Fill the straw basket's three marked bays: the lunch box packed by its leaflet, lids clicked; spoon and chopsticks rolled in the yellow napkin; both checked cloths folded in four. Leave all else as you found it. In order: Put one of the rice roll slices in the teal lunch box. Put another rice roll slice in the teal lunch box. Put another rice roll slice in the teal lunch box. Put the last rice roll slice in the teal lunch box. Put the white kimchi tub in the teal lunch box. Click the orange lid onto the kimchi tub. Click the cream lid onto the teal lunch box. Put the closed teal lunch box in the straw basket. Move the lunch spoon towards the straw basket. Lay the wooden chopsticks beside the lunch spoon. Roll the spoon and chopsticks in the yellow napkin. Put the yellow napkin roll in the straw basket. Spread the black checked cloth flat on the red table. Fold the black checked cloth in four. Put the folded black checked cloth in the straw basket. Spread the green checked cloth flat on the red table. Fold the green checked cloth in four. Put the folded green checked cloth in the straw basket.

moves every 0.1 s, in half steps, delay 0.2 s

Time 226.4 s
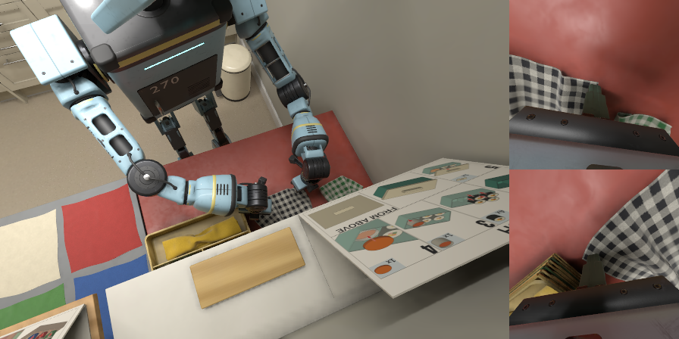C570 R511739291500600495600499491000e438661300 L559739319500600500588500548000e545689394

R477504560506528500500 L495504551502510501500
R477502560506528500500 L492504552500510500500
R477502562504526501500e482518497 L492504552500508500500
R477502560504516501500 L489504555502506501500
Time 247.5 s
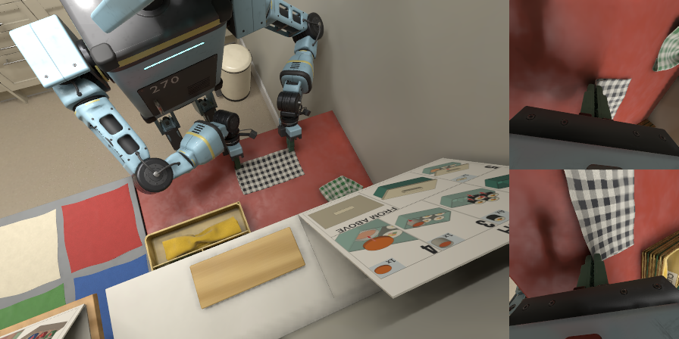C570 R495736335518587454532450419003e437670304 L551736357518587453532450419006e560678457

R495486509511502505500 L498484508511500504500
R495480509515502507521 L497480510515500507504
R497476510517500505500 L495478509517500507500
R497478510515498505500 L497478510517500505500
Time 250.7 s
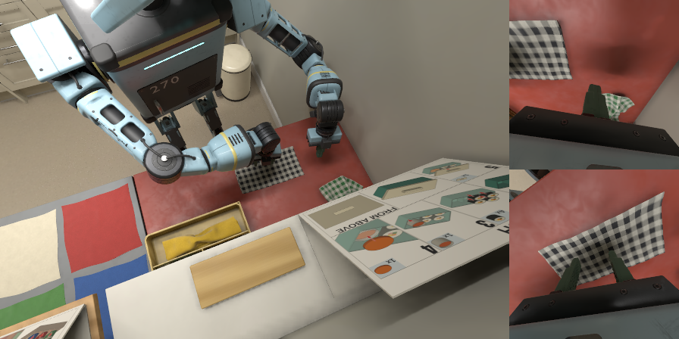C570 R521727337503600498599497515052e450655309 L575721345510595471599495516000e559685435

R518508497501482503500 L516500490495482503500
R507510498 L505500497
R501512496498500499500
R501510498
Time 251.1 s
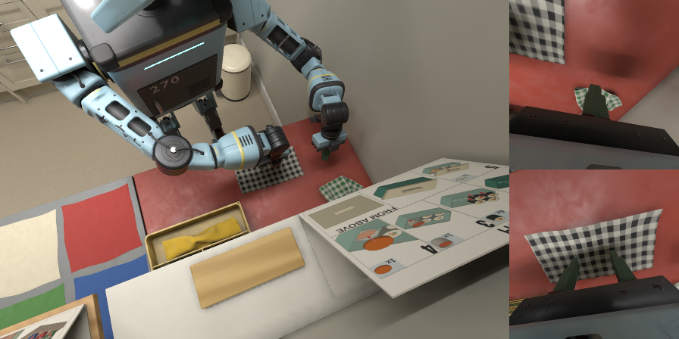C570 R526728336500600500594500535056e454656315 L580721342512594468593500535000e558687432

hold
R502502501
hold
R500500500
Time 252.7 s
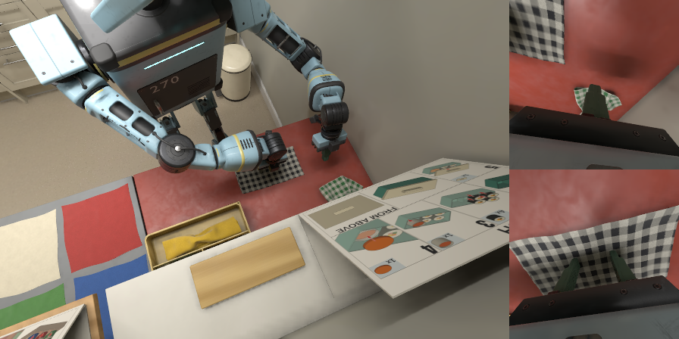C570 R526739336500600500594500533056e454661318 L580721341512594468593500536000e558687432

hold
R498504499500500500490
hold
hold
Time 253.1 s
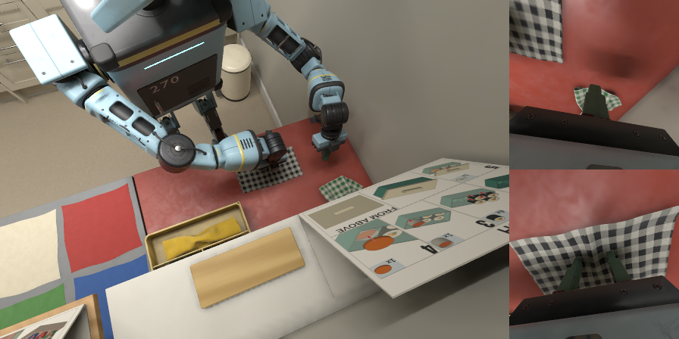C570 R526739336500600500594500533040e454661318 L580721342512594468593500536000e558687432

hold
R501504498500500500490
R501504498500500500490
hold
hold
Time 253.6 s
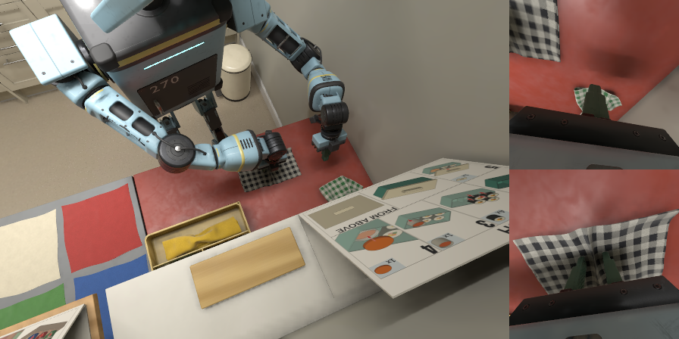C570 R526739336500600500594500533028e454661318 L580721342512594468593500536000e558687432

R498504499500500500493
hold
hold
hold
R501504498500500500490
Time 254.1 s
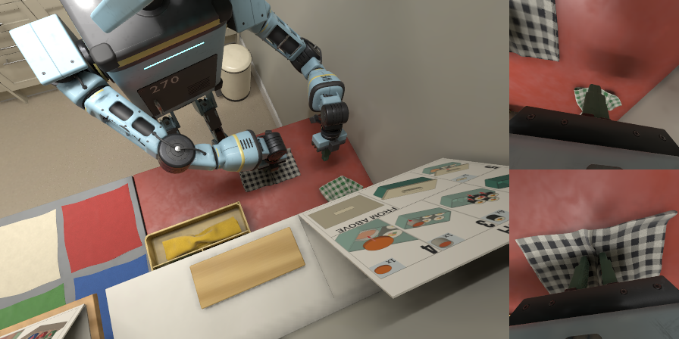C570 R526739336500600500594500533021e454661318 L580721341512594468593500536000e558687432

R501504498500500500490
hold
hold
R498504499500500500494
R498504499500500500494
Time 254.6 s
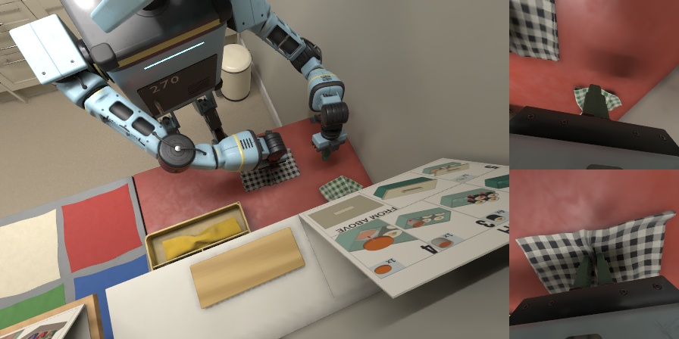C570 R526739336500600500594500533012e454661318 L580721342512594468593500536000e558687432

hold
hold
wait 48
R501490498
R501476496
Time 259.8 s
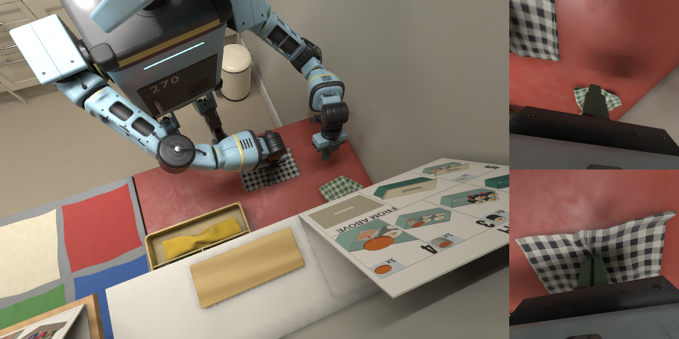C570 R526739336500600500594500533003e454661318 L580721341512594468593500536000e558687432

R502466494500500500495
R502468494
R502470492
R503470490
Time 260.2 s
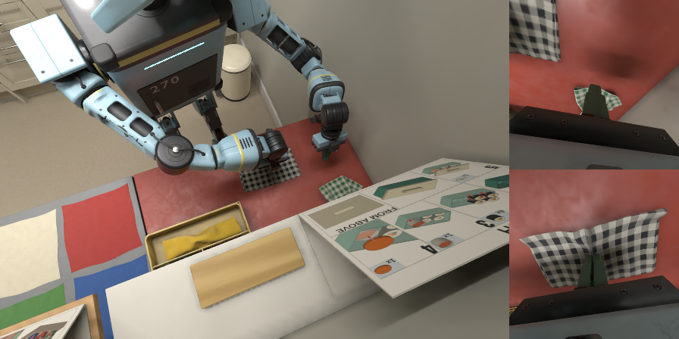C570 R526733335500600499594500533002e454658316 L580721341512594468593500536000e558687432

R504472489
R504472487
R505472489
R505474491
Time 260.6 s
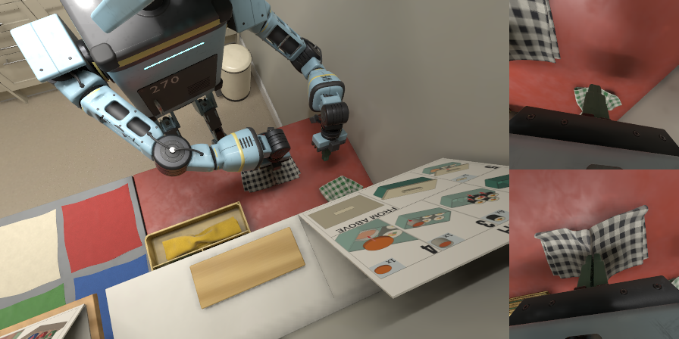C570 R527727333500600500594500533002e454655314 L580721341512594468593500536000e558687432

R502484494
hold
hold
hold
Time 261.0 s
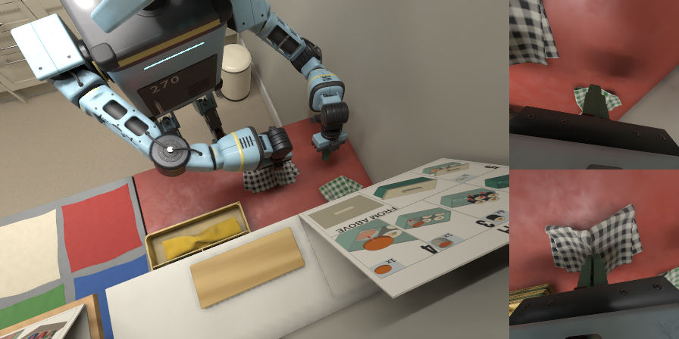C570 R527722331500600500594500533002e454652313 L580721341512594468593500536000e558687432

hold
hold
R502502501
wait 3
R495516509
R493532517
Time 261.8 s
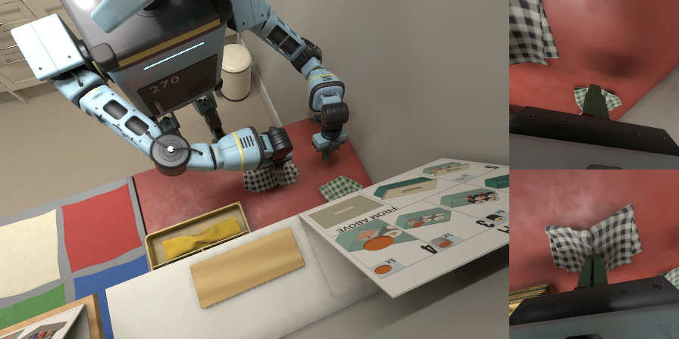C570 R528723331500600500594500533002e454652313 L580721341512594468593500536000e558687432

R492538520
R492536519
R494532513
R498528508
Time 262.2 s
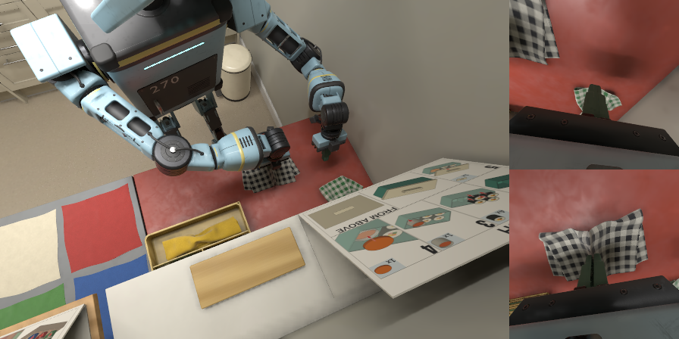C570 R526729334500600500594500533002e454655314 L580721341512594468593500536000e558687432

R499526504
R499526504
R499522502
R500518500
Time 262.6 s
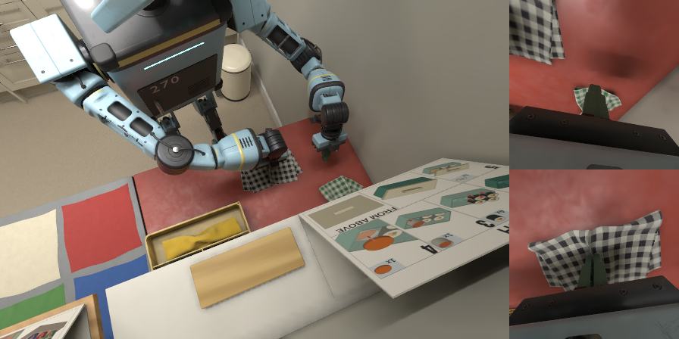C570 R525735336500600500594500533002e454659316 L580721341512594468593500536000e558687432

R500510500
hold
hold
R500502500
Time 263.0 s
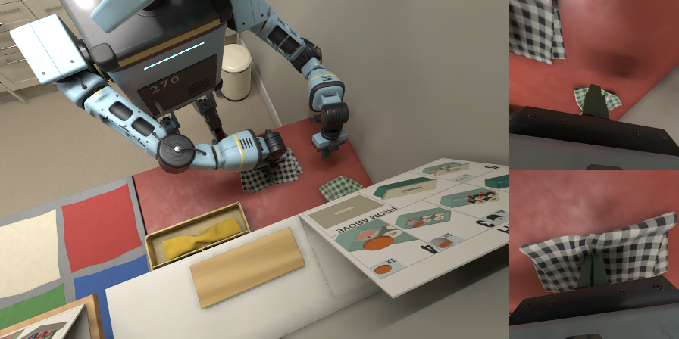C570 R525738336500600500594500533002e454661318 L580721341512594468593500536000e558687432

hold
R500502500
R500504500500500500510
R500504500500502500508
hold
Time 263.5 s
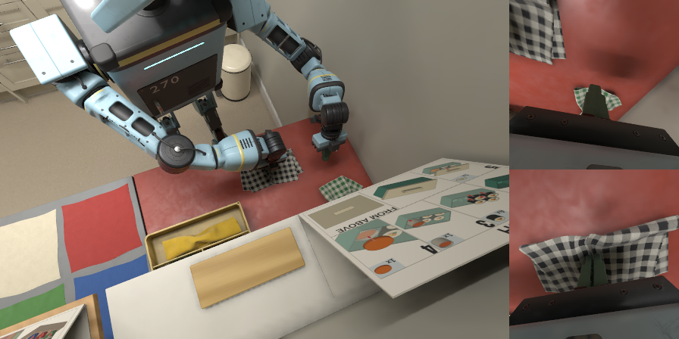C570 R525739336500600500594500533002e454661318 L580721341512594468593500536000e558687432

hold
R501502498500500500510
hold
hold
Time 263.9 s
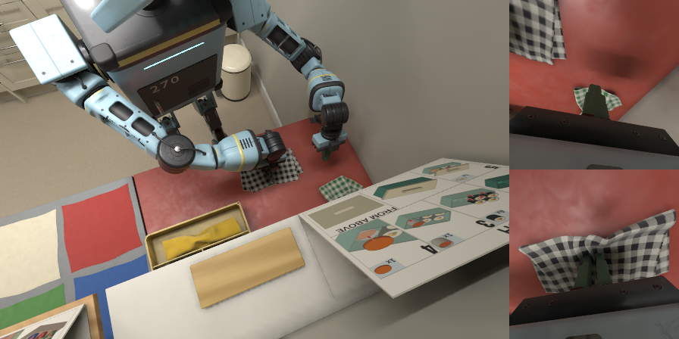C570 R525739336500600500595500533010e454661318 L580721341512594468593500536000e558687432

hold
R500502500500500500508
hold
R501502498500500500507
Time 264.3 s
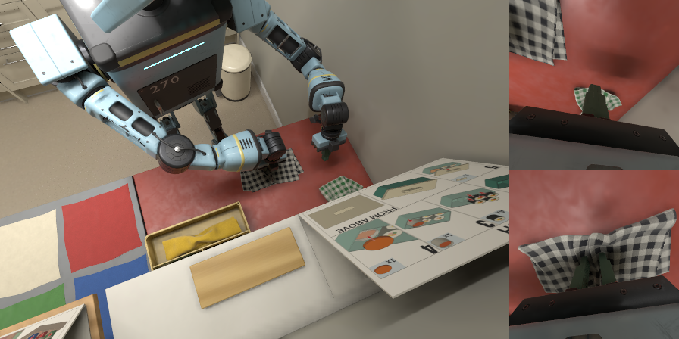C570 R525739336500600500595500533026e454661318 L580721342512594468593500536000e558687432

hold
R501502498500500500508
hold
hold
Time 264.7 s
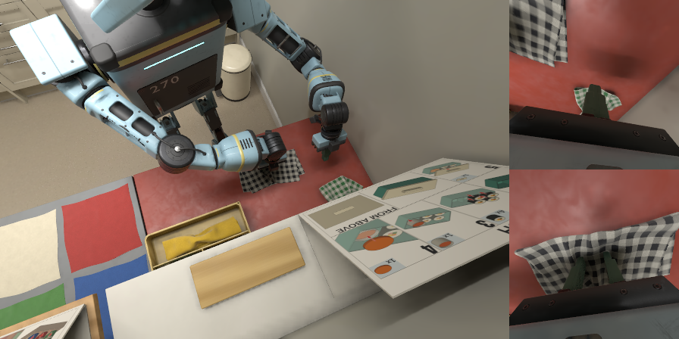C570 R526739336500600500595500533040e454661318 L580721342512594468593500536000e558687432

hold
R501500498500500500504
R501492498
R501482498
R501476498
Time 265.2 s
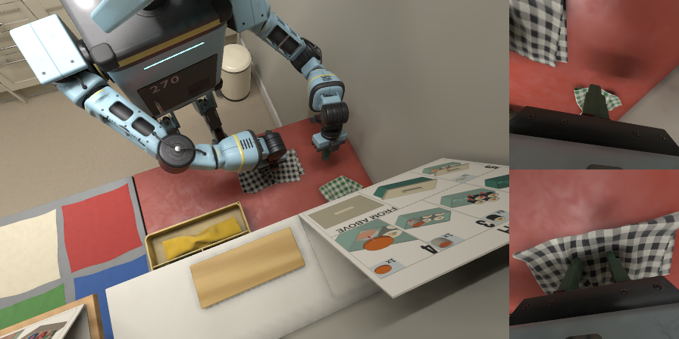C570 R526738336500600500594500533046e454661318 L580721341512594468593500536000e558687432

R500474500500500500504
R501474498
R501478498
R500488500
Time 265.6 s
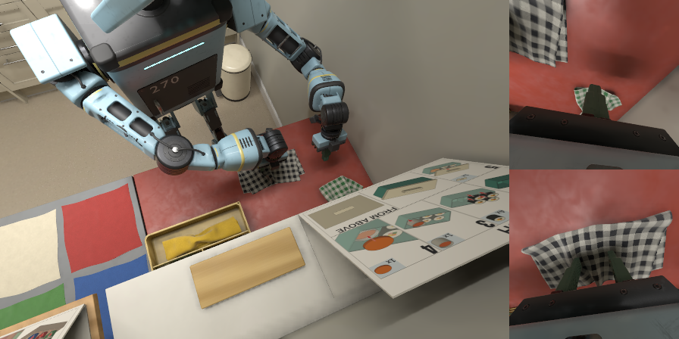C570 R526733335501600500595500533050e454658316 L580721341512594468593500536000e558687432

hold
hold
R487498473500494500497 L472512481508506502515
R476494449500488500494 L447524463517512505530
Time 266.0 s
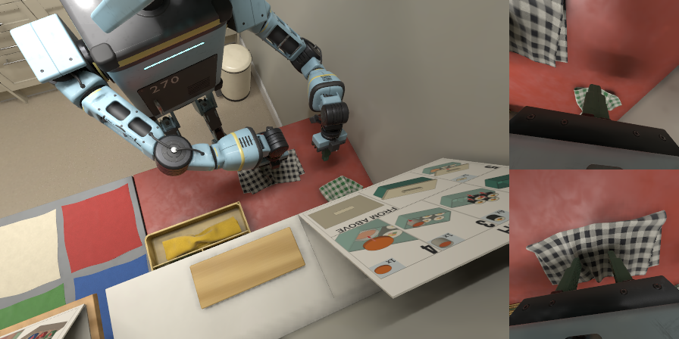C570 R526731335500600500595500533050e454657315 L580721341512594468593500536000e558687432

R471494437500486500500 L434530455523514507500
R472496441500486500500 L438528458521512506512
R475502452500488500500 L447522467517510505500
R480506464500490500496 L456516474513510504503
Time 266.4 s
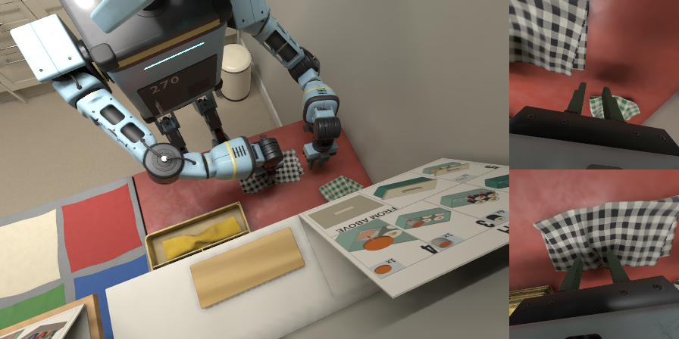C570 R521730325500600500591500541044e449655308 L569726334506598480596500528032e556689422

R483508467499492502500 L459516477511510504500
R483508466499492502500 L459516477512510502503
R483508466500490500500 L460514475512508502500
R482506469500492500500 L463514476510508503500
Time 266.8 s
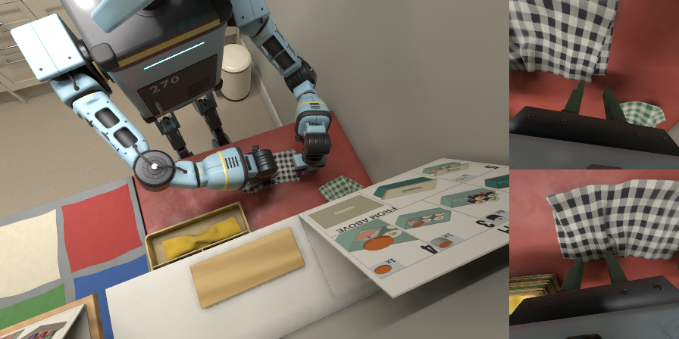C570 R516731316500600499588500547040e444655303 L559730328502599490598500521038e552690410

R489506482500496500500 L475510486506506502500
R499504491500498500497 L491506495
R503504499 L498506499
R502504501 L500506500
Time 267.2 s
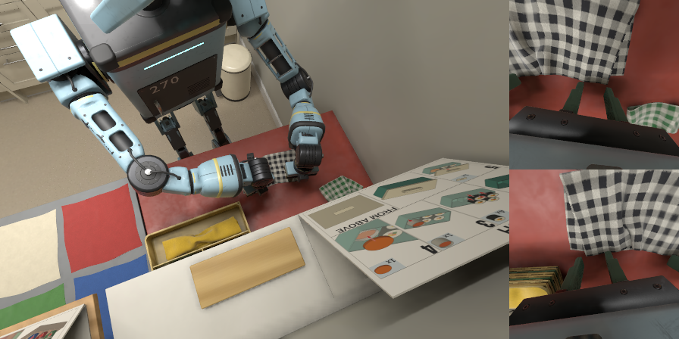C570 R513732311500600500586500552040e440655300 L552732324501600496599500516038e549690402

R500504500
hold
hold
L500500500
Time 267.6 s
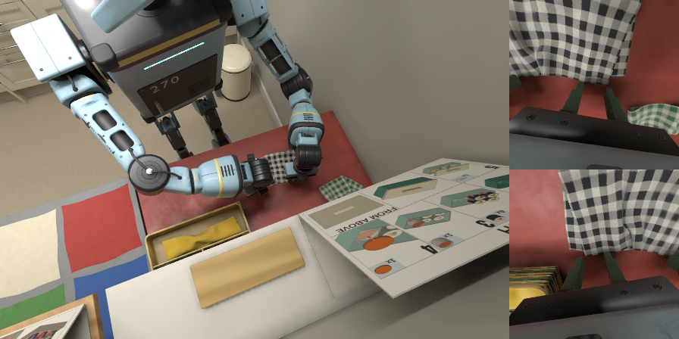C570 R514733310500600500586500552037e441656300 L552733324501600496599500516038e549690402

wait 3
R510516509500504500503 L496516505504494501500
R516528515500508500500 L495532509508488502500
R511526512 L496530507
R505514504 L498514499
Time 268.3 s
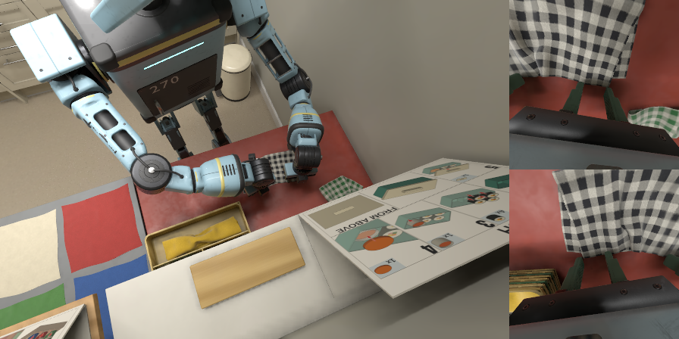C570 R515735312500600500587500550040e442656301 L552735324500600498598500519038e548690402

R500510500 L499508497
R500510500 L500508500
R500508500500500500497 L502506501
R498506499500500500496
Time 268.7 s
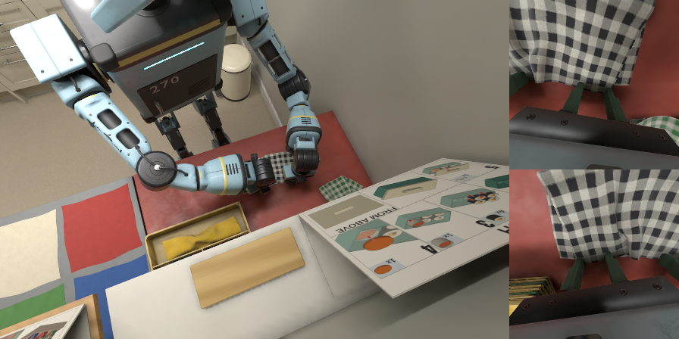C570 R516738313500600500587500549040e444659304 L551739325500600499598500521038e547692402

L500504500
R498506499500500500494 L500504500503500499492
hold
hold
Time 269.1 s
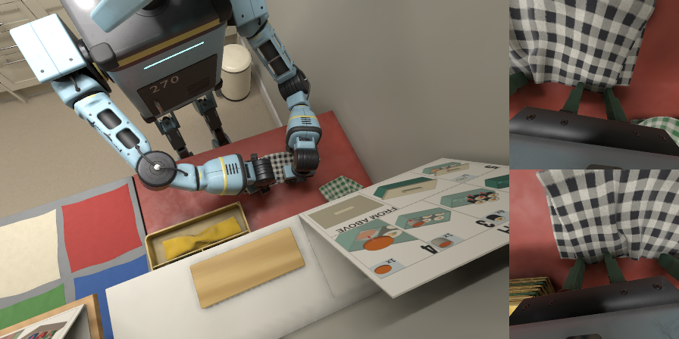C570 R516739313500600500587500549031e444659304 L551739325500600499598501521038e547692402

L504504501
R500506500499500502491 L504504501500500500491
hold
R498506499500500500500
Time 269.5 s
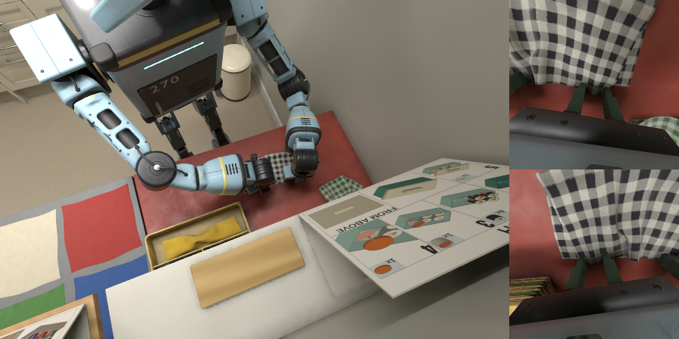C570 R516739313500600500587500549025e443659304 L551739325500600500598500521024e546692401

hold
hold
R498506499500500500490 L504504501501500498490
R498506499500500500490 L504504501501500498490
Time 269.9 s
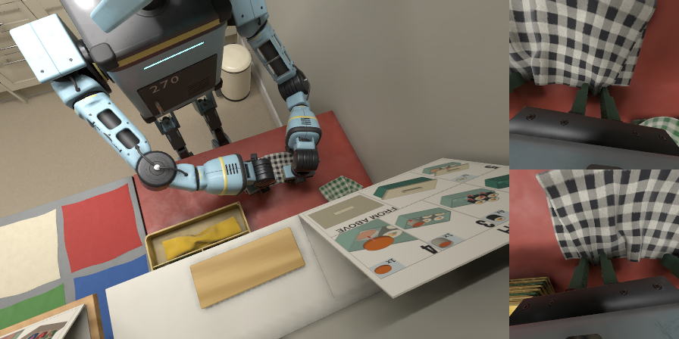C570 R516739313500600500587500549022e443659304 L551739325499600500598501521022e546692401

hold
R500506500499500502494 L504504501500498500494
R500506500499500502494 L504504501500498500494
L504504501500500500495
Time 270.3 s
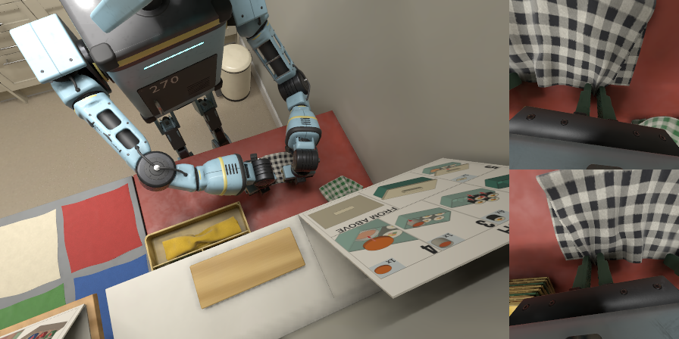C570 R516739313500600500587500549013e443659304 L551739325500600500598500521006e546692401

R498506499500500500495
L502504501
hold
hold
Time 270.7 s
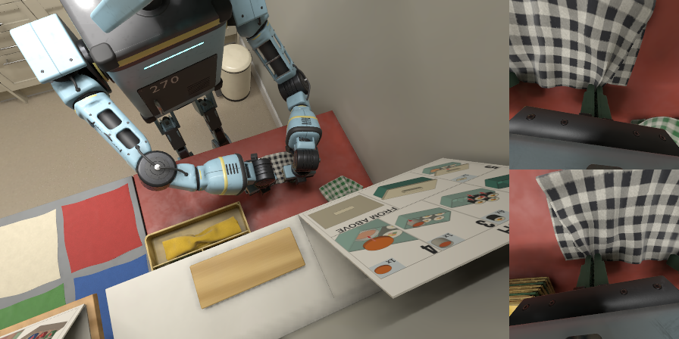C570 R516739313500600500587500549003e444659304 L551739325499600500598501521002e547692401

hold
R496492499 L504490501
R494480498 L505478504
R491480503500508500500 L505478512500492500500
R484490510500518500500 L502490521500482500500
R483498514502520501500 L502498526500480500500
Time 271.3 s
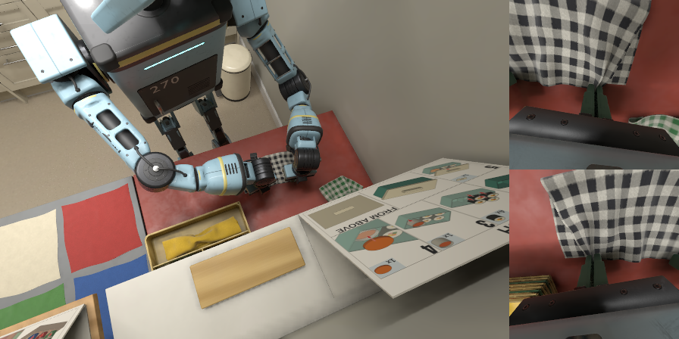C570 R516736313500600499587500549003e443658303 L552737325499600500598501521002e547691402

R484498512502518501500 L503500524500482500500
R489500507500512500500 L502500513500488500500
R497500503
hold
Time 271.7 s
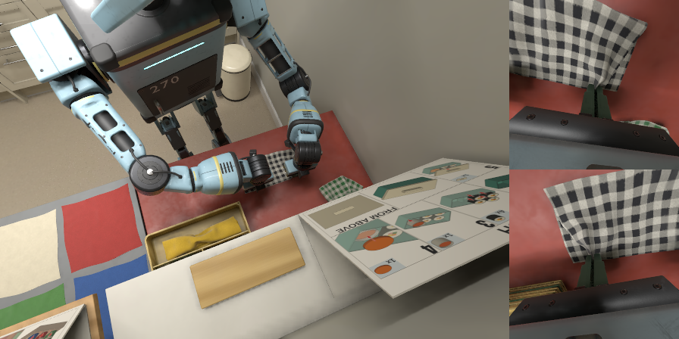C570 R512735315500600500593500536003e440657300 L553735330500600499594500534002e548693406

hold
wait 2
L498502499
hold
L500502500
